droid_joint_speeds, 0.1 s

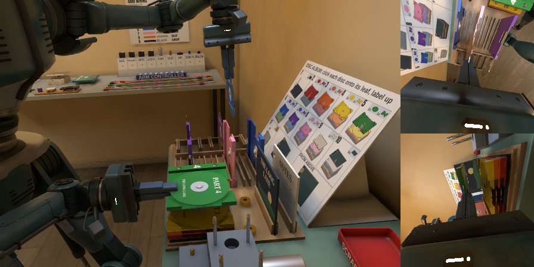R joints 33 24 -101 106 115 74 14, 388 26 91, 93 36 0, 0 1 -100, 0. L joints 82 61 -69 107 87 -102 -25, 448 305 266, 6 2 -100, -93 -35 -6, 0. Torso joints 404. Base. Camera 603 -435 421, -28 88 -39, 96 29 -5

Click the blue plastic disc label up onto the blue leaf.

[0.00, -0.02, 0.00, -0.01, 0.01, 0.00, -0.02, 1.00, -0.06, -0.54, -0.10, -0.43, -0.32, 0.16, 0.06, 1.00, 0.000, 0.000, 0.000, 0.00]
